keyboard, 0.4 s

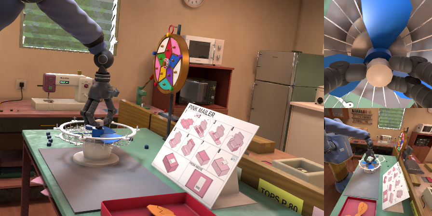R -219 323 1388, 0 100 0, -60 0 -80, 25, tips 0 -25 158, 15 24 160, -15 22 160. Base. Camera 1333, 2 16 99, 99 -10 0

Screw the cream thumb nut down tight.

> d1 s2 e40 x15
